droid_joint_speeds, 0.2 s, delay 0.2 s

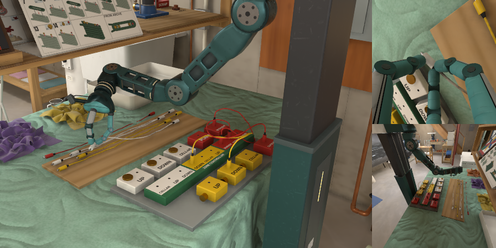R joints -10 34 65 71 -104 95, 491 243 922, -18 45 -87, 32 -81 -49, 12, tips 0 -23 153, 8 5 150, -8 5 150. Torso joints 714. Base. Camera -466 1075 1549, 53 -74 -42, -81 -59 2

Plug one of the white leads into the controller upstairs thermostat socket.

[0.00, 0.00, -0.02, 0.00, 0.00, -0.01, 1.00, 0.000, 0.000, 0.000, 0.000, 0.000, 0.000, 0.000, 0.000, 0.000, 0.091, 0.000, 0.000, 0.00]
